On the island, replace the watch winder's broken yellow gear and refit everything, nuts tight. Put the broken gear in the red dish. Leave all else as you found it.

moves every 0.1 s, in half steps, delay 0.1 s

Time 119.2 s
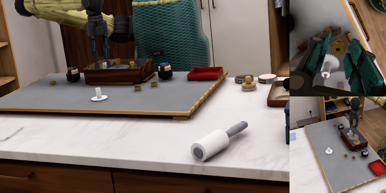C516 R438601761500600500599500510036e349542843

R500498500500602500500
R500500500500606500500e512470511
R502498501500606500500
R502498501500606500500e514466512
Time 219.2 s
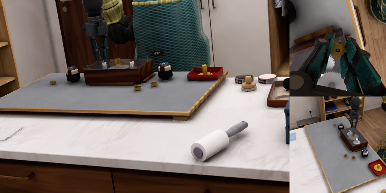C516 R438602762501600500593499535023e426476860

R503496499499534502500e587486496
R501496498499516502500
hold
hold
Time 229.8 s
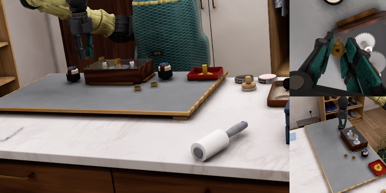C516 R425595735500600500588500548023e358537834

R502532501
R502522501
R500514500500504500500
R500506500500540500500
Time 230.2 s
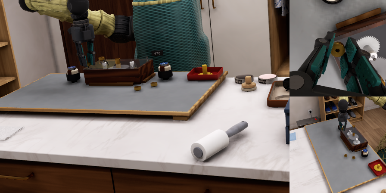C516 R426600735500600500588500547023e356539833

R498502499500584500500e511478505
R498502499500604500500
R498502499500606500500e514468507
R498502499500608500500
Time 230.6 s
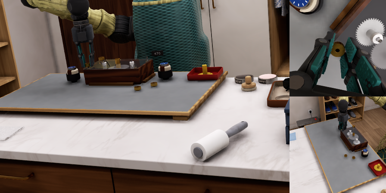C516 R426600735500600500598500478023e359533835

R498502499500608500500e518466510
R497502501500608500500
R497502501500610500500e525462510
R497502501499610502500
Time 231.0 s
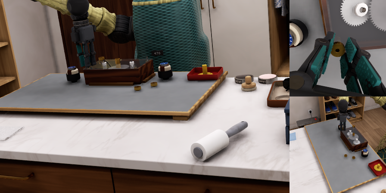C516 R426600735501600500551500414023e364525837

R497502501499608502500e529460507
R497502501500608500500
R497502501500610500500
R496502502502612501500e540454508
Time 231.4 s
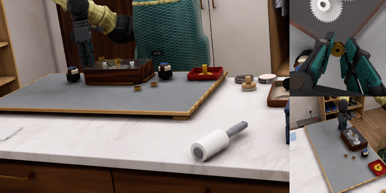C516 R426600735501600500471500404023e371516839

R496502502502612501500
R496502502502614501500e550450507
R496502502502614501500
R496500502502616501500e562448505
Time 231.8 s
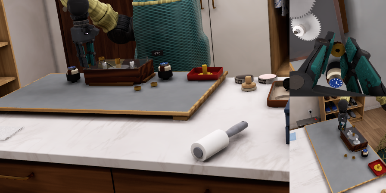C516 R426600735501600500409501459023e382505840

R498500503502618501500
R498500503502618501500e577448504
R498500503502620501500
R498500503500620500500e587454500
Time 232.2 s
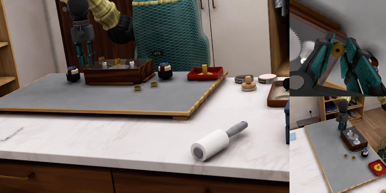C516 R426601735501600500411501546023e398494841

R498500503500618500500
R498500503500618500500e598460494
R499498502502620501500
R499498502502618501500e608472491
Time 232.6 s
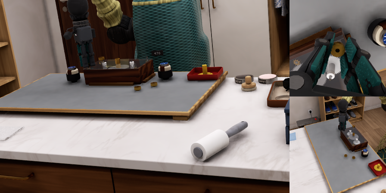C516 R426601735501600500480500598023e418486840

R499498502501618503500
R499498502501618503500e611484486
R499498502501620503500
R499498502500620500500
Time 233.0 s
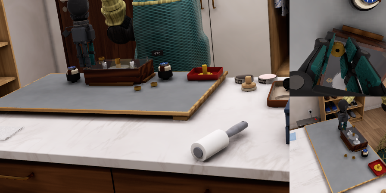C516 R426601735501600500564500577023e441482838

R499496502500618500500e611506478
R499496502502616501500
R499496502502582501500
R499496502501534503500
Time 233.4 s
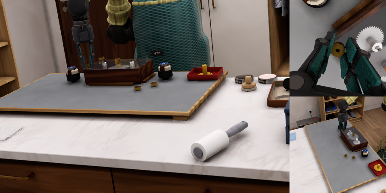C516 R426601735501600500600499508023e462485833

Re504500501
hold
hold
R499496502499500502513
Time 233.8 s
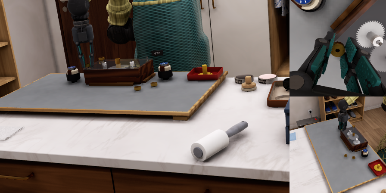C516 R426601735501600500600499505022e462485833

hold
hold
hold
R501502498502498501500
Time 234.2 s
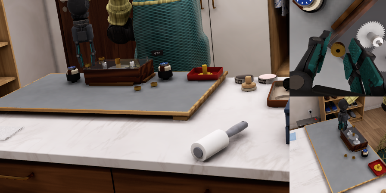C516 R426601735500600500600500505036e463484834

R500500500502466501500
R500500500500420500500
R497500501500396500500e403488522
R497500501502390501500
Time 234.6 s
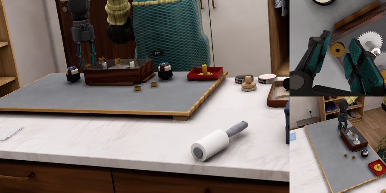C516 R425601735500600500585500552036e450483836

R501500498502388501500
R503500499501388498500e392506517
R500500500501390498500
R497500501500390500500e395518513
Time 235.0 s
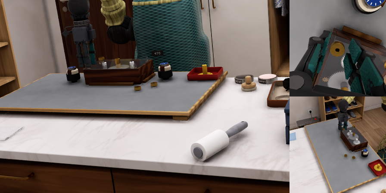C516 R425601735500600500516500599036e428484839

R503500499500390500500
R503500499502390501500e403530507
R500500500502390501500
R500502500501390498500
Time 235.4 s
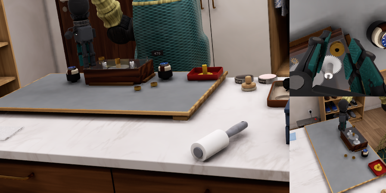C516 R426601735500600500436500577036e407490841

R500500500501390498500e412542501
R500500500500390500500
R500500500500390500500e423548499
R502500501502390501500
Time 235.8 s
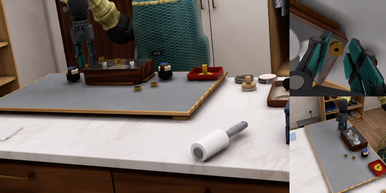C516 R425600735500600500400500503036e389499841

R502500501502388501500e434552494
R503500499500390500500
R500502500500390500500
R500502500500388500500e451550491
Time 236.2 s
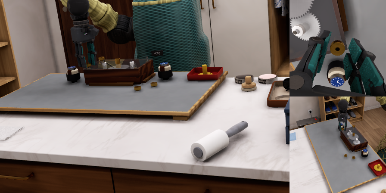C516 R425600735500600500432500427036e376510840

R503500499500390500500
R500500500500390500500e459550489
R502500501502390501500
R500500500502392501500e469544489
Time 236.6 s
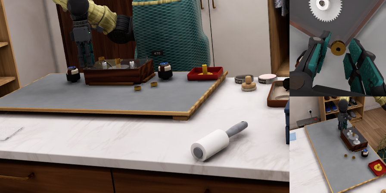C516 R425600735500600500509500400036e367521838

R501500498500394500500
R500500500501394498500e472542491
R502500501502394501500
R503502499500396500500e480536491
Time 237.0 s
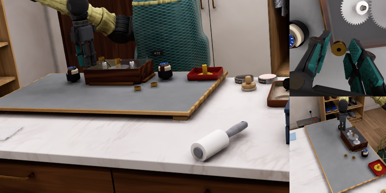C516 R425600735500600500579500439036e362529836

R503500499500394500500
R500500500500394500500e481536492
R502500501500412500477
R500500500500452500500
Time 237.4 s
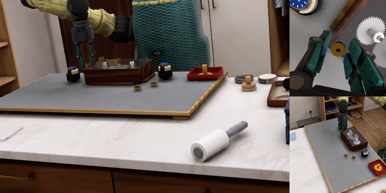C516 R425600735500600500600500510034e358536834

hold
hold
R500498500500518500500
R500498500500560500500e508484503
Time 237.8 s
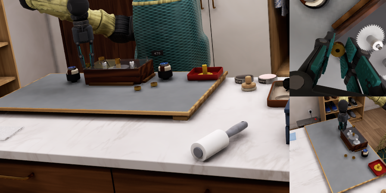C516 R426600735500600500599500511022e358536834

R500498500500594500500
R498498499500606500500e519466508
R498498499500606500500
R497498501500606500500e520464509
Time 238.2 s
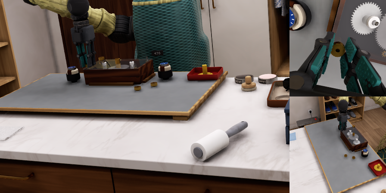C516 R426600735500600500580500440022e361530836

R497498501500608500500
R497498501500608500500e525462510
R497498501500608500500
R497498501500610500500e532456510
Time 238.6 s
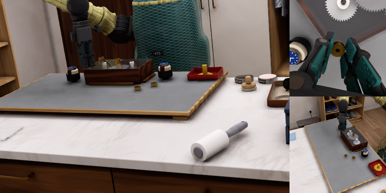C516 R426601735501600500512500401022e367521837

R499498502501612503500
R499498502501612503500e540452508
R499498502500612500500
R497498501500612500500
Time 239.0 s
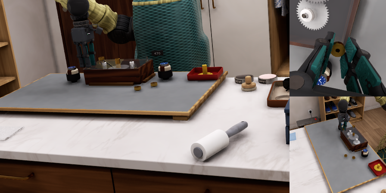C516 R426601735501600500434500425022e375512839

R499498502501612503500e556448506
R499496502502614501500
R499496502500614500500
R499496502502612501500e573450503
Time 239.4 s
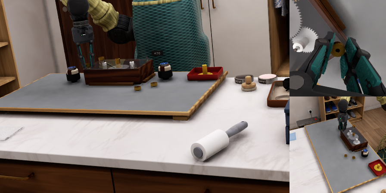C516 R426601735501600500400501501022e388500841

R499496502502612501500
R499496502500614500500e581454502
R499496502499612502500
R499496502500612500500e590460498
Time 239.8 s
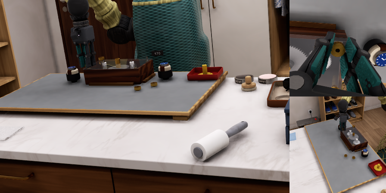C516 R426601735501600500435501576022e405491841

R499496502500612500500
R499494502499610502500e598470494
R499494502499610502500
R499494502500612500500e604480488
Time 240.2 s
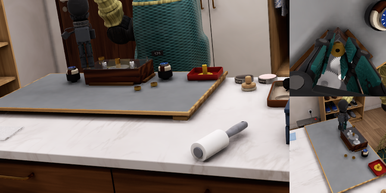C516 R426601735501600500514500599022e425484840

R500494500501612503500e605486487
R500494500501612503500
R500494500499612502500
R501494503499612502500e609504482
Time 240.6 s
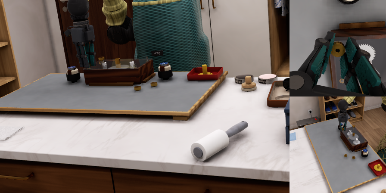C516 R426601735501600500584499554022e448483836

R501492503499606502500
R500492500501568503500
R500492500501524503500
hold
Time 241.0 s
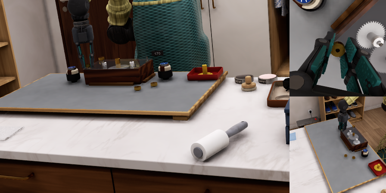C516 R426602735500600500600500505022e462485833

hold
R499492502499500502514
hold
R502496501
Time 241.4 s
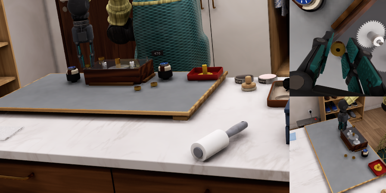C516 R426600735500600500600500504037e462484834

hold
R500504500500476500500
R499502502500430500500e432490515
R499500502502396501500
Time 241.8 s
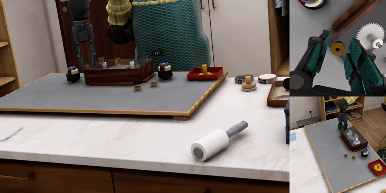C516 R426601735500600500596500529037e456483835

R500500500502384501500e392494521
R503500499503384499500
R500500500501384498500
R498500499500384500500e391512515
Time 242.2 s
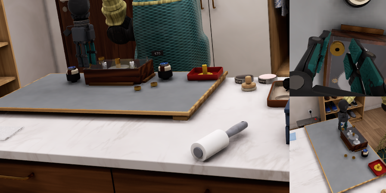C516 R426601735500600500537500593037e433483839

R500500500500384500500
R500500500502384501500e392528509
R500500500502384501500
R500500500501382498500
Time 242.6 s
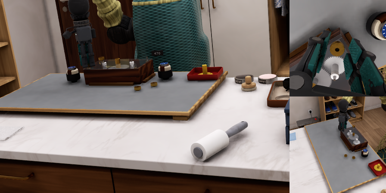C516 R426601735499600500451500587037e409489841

R502502501501384498500e407542502
R500502500500384500500
R500500500502384501500e419550498
R502500501502384501500
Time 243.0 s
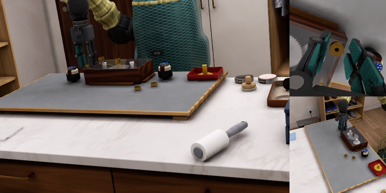C516 R426600735500600500401500515037e390499841

R500502500500384500500e431552495
R503500499500384500500
R502500501502388501500e443552491
R502502501502390501500
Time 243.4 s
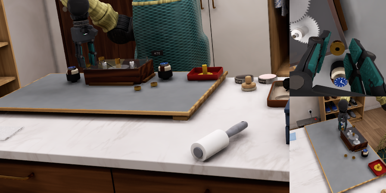C516 R426600735499600500425499434037e376510840

R500502500501388498500
R501500498501388498500e458550491
R501500498500392500500
R500502500500394500500e468544490
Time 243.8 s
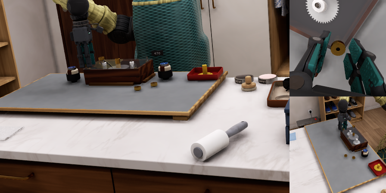C516 R425601735500600500500500400037e367520838

R502500501500394500500
R502500501500394500500e472542491
R502500501502394501500
R500500500500394500500e480538491
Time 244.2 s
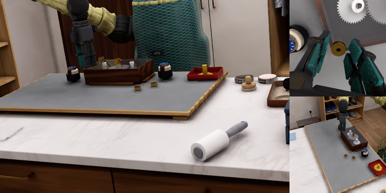C516 R425601735500600500573500432037e362529836

R501500498500394500500
R502500501500392500500e482536490
R503500499500414500476
R500500500500456500500
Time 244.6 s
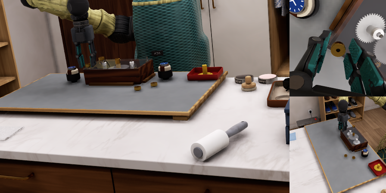C516 R425601735500600500600500500034e358536834

hold
hold
R500498500500522500500
R500498500500564500500e508482503
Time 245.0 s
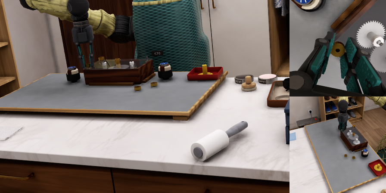C516 R426601735500600500600500500022e358536834

R500498500500596500500
R500498500500606500500e519466508
R500498500500608500500
R499498502500608500500e522464510
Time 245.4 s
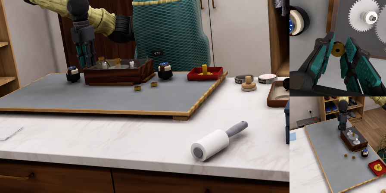C516 R426601735500600500571500430022e362529836

R499498502500606500500
R499498502500606500500e526460508
R500498500500608500500
R500498500500608500500e533456508
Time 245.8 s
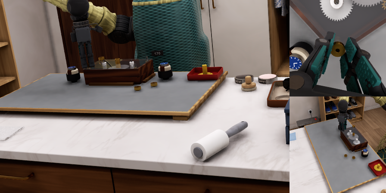C516 R426601735501600500498500400022e367520838

R499498502499610502500
R499498502500612500500e540454508
R499498502500610500500
R499498502500612500500e550450507
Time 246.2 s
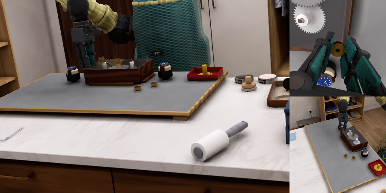C516 R426601735501600500424500435022e376510839

R500496500502614501500
R500496500502616501500e564448505
R499496502502618501500
R499496502500618500500e577448504
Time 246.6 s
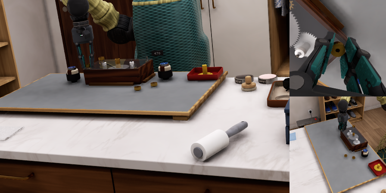C516 R426601735501600500402501518022e390499841

R499496502499618502500
R500496500501616503500e589454500
R500496500502616501500
R500494500500618500500
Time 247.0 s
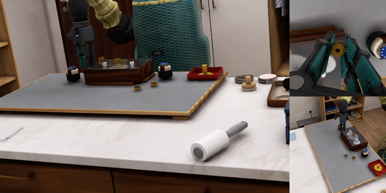C516 R426601735501600500453500588022e408490841

R500494500499618502500e605464494
R500494500501618503500
R500494500501616503500e612478488
R502494501501616503500
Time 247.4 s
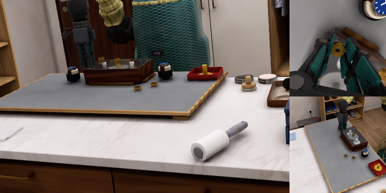C516 R426602735501600500540500592022e431483839

R502494501499616502500e612492484
R502494501499618502500
R502492501502616501500
R502492501502594501500e589510483
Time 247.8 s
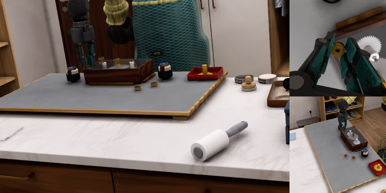C516 R426602735501600500597499526022e455483835

R502492501501548503500
R500492500499512502500
hold
hold
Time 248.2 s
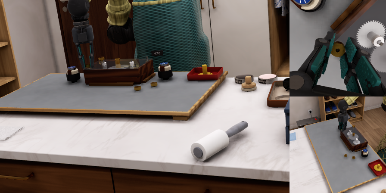C516 R426602735501600500600499504022e460484833

R502492501499498502514
hold
R502496501
hold
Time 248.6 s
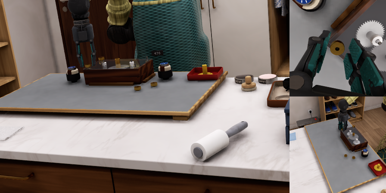C516 R426600735500600500600500505037e460484834

R500504500500478500500
R499502502502432501500
R499500502502396501500e402490521
R498500499501384498500
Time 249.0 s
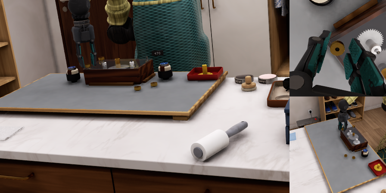C516 R426601735499600500587500549037e449483836

R497500501501384498500
R502500501502382501500e392508517
R502500501502382501500
R500500500500384500500
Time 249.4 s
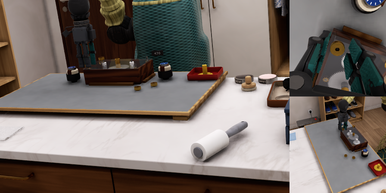C516 R426601735500600500516500599036e425484840

R500502500500384500500e394530511
R502500501503384499500
R498500499503384499500
R501500498500384500500e407544502
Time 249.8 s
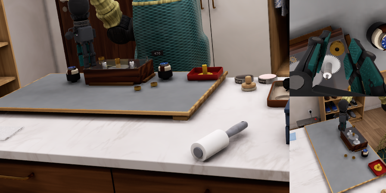C516 R426601735500600500433500574037e404491841

R502502501500384500500
R499502502501384498500
R500502500501384498500e424554495
R503500499500382500500
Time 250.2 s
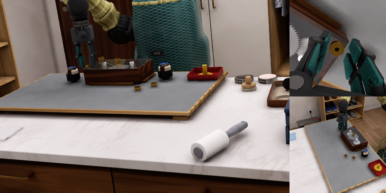C516 R426601735500600500400500494037e385502841

R500500500500384500500e438554492
R502500501502388501500
R500502500502388501500e451550491
R501500498500388500500
